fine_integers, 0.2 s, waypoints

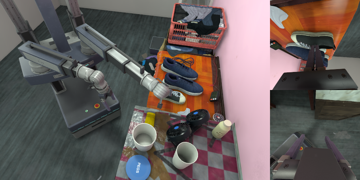R 473 102 33, 16 14 -98, 68 -74 0, 74. L 620 434 77, -27 55 -79, -76 -62 -18, 2. Camera 1034 -57 912, -52 31 -80, 53 85 -1
47300,10192,3257,-28462,-11095,-3011,7400,61962,43401,7701,-24103,10540,6839,223

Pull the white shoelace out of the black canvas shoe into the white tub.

47294,10166,3262,-28452,-11095,-3010,7400,61745,43275,7977,-23173,10358,5066,407
